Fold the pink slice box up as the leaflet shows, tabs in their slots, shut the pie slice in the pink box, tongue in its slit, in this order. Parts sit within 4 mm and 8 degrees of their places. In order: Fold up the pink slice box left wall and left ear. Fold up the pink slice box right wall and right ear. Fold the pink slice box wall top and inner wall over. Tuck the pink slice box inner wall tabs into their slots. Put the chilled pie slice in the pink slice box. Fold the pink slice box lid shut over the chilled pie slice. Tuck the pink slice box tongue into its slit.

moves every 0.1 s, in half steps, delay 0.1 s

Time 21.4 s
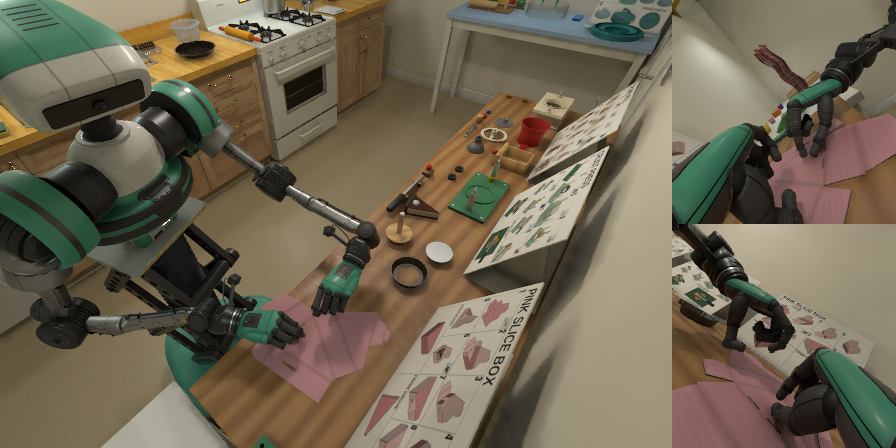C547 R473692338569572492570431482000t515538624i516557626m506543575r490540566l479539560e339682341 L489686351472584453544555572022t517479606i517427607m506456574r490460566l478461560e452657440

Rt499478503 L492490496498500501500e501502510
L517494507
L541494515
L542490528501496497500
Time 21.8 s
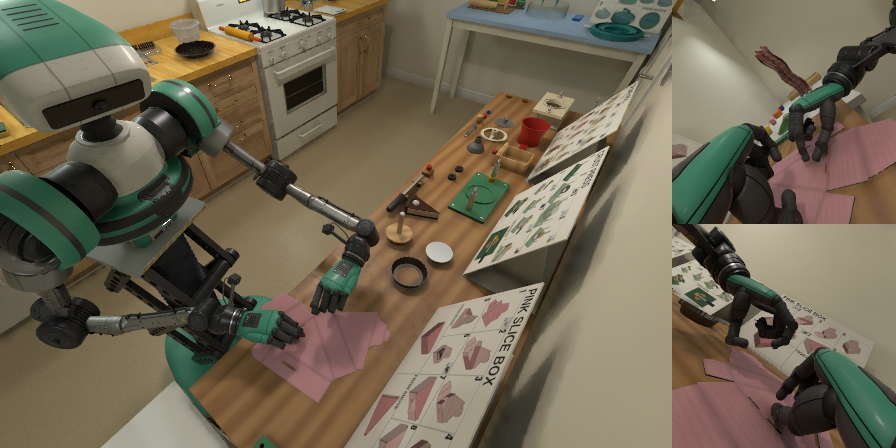C547 R473692339569572492570431482000t515538624i516557626m506543575r490540566l479539560e339682341 L492684352471583452543556571022t517479606i517427607m506456574r490460566l478461560e454655440

L531486540501492496500
Rt499478502 L523482547500490494500
L520482544500492494500
L513490525
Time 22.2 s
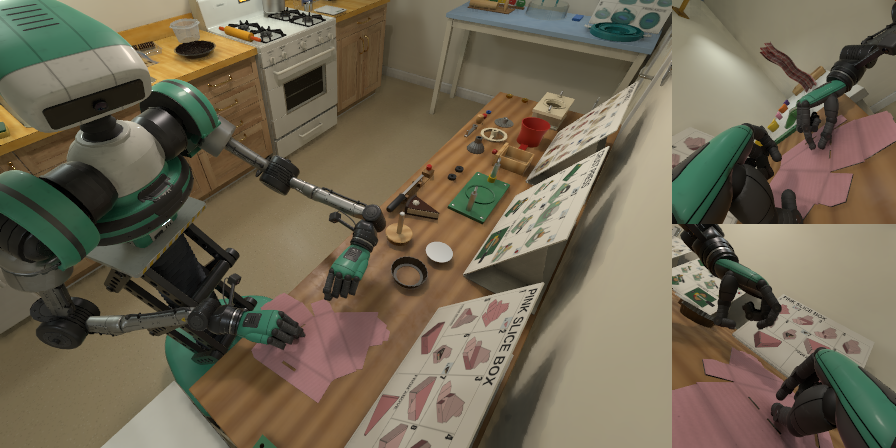C547 R473692339569572492570431482000t515537623i516557626m506543575r490540566l479539560e339682341 L497681361478584451541553574022t517479606i517427607m506456574r490460566l478461560e454656448

Rt499479503
L502500499500500500500
hold
L500500500
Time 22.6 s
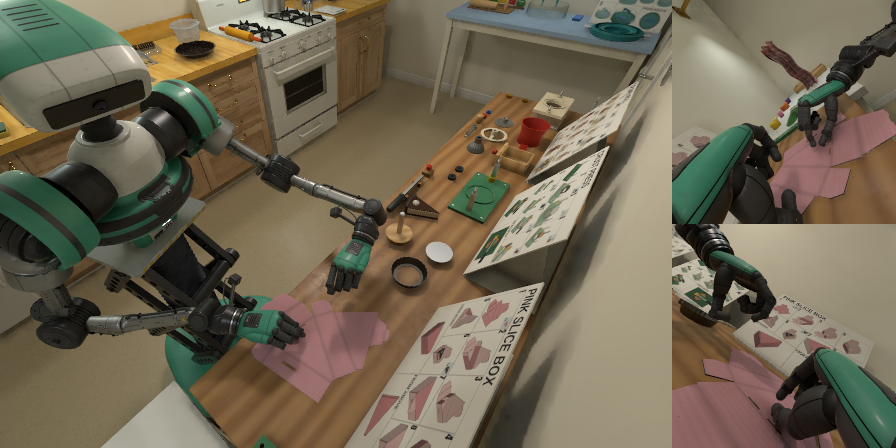C547 R474692338569572492570431482000t515537623i516557626m506543575r490540566l479539560e339682341 L498680362479585451541553574022t517479606i517427607m506456574r490460566l478461560e454656449

Rt499480504 Lt501502504i499497506
Lt501510513i497487515
Lt502522517i498475516
Rt499480503 Lt500527512i500474508
Rt499480503 L502500499t499522503
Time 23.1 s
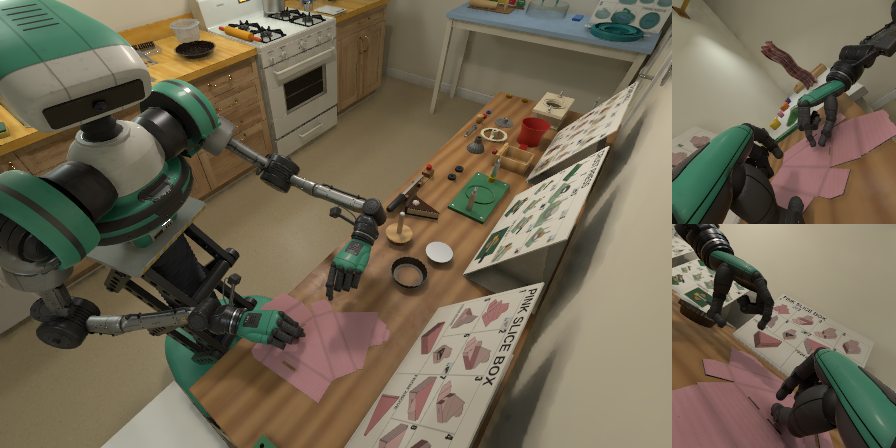C547 R473692339569572492570431482000t515537624i516557626m506543575r490540566l479539560e339682341 L498680362479585451541553574050t518496623i514405625m506456574r490460566l478461560e454656449

Lt497511499i501494499
hold
hold
Rt499481503 Lt499501500
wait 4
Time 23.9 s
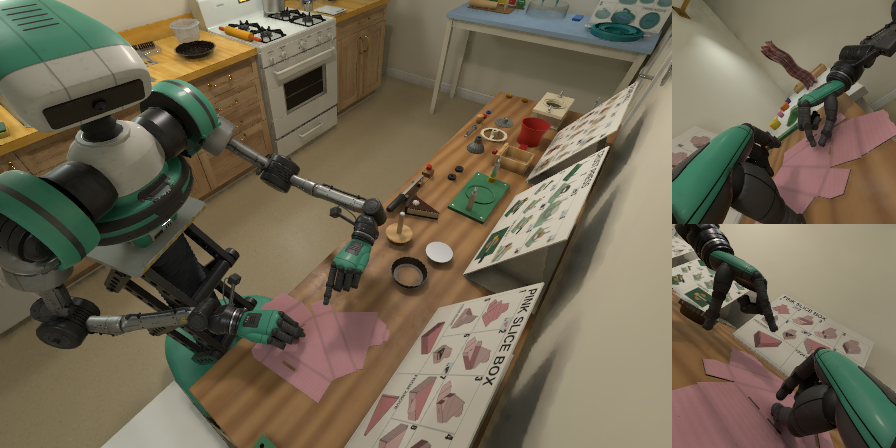C547 R473692339569572492570431482000t515538624i516557626m506543575r490540566l479539560e339682341 L498680362479585451541553574072t515512623i515395624m506456574r490460566l478461560e454656449

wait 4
L499508490511500494500t500495502i500503501
L496516482524502489500t500490501i500508501
L494518477528502488500t500487501i500512501
L494520477529502487500t500489499i500510500
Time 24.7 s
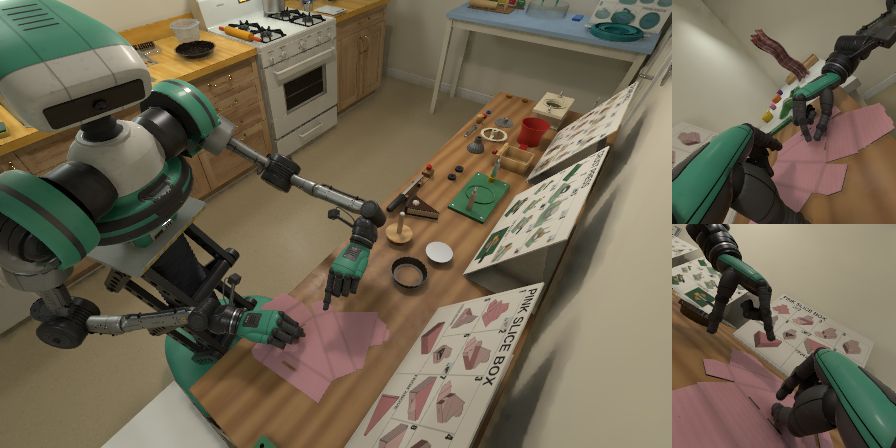C547 R473692339569572492570431482000t515538624i516557626m506543575r490540566l479539560e339682341 L497683359483591463545540580057t515502625i515405627m506456574r490460566l478461560e456654447

L494520477529502487500t500491495i500506498
L494520479529502487500t500489488i500507490
L494520477529504487500t501489484i501511482
L496520478528504488500t501491487i501510484
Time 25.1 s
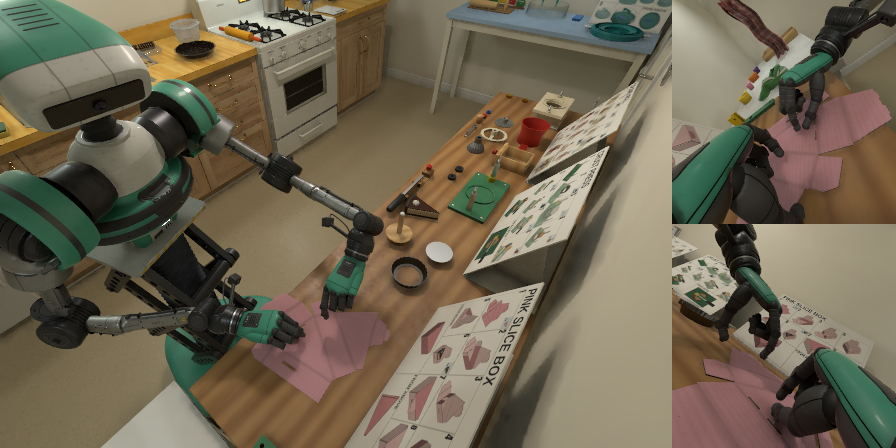C547 R473692339569572492570431482000t515538624i516557626m506543575r490540566l479539560e339682342 L496688356491598485549518585035t516487613i516419616m506456574r490460566l478461560e458649440

L497522486516502492500i501509492
L501528496t500497498i500503498
L503532501
L500528500t500495499i500503499m500500499r500500499l500500499
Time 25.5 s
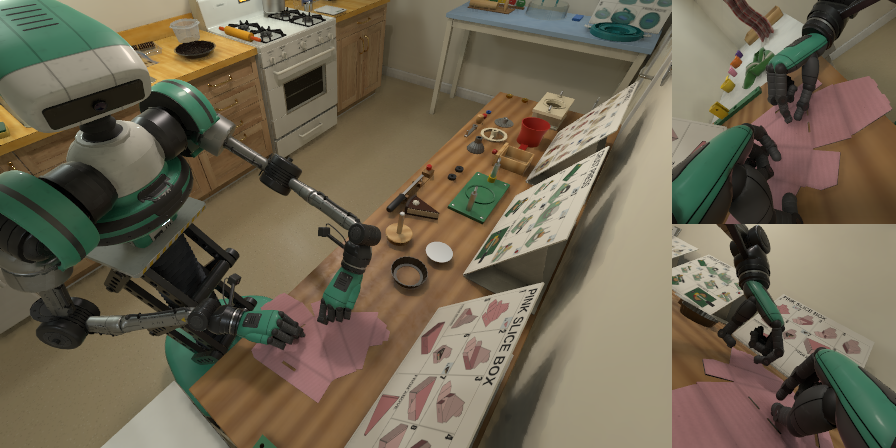C547 R473692339569572492570431482000t515538624i516557626m506543575r490540566l479539560e339682341 L496694354495600492551510586026t516482607i516426607m506456574r490460566l478461560e457649437

Rt499482503 L500522500t500498500i500502500m500500501r499500500l501500500
L502516499t500498500i500503500m500500499
L502514499t501494499i501507498m500500497r500500497l500500498
L499512498t500501500i500501500m501500500r501500500l500501500
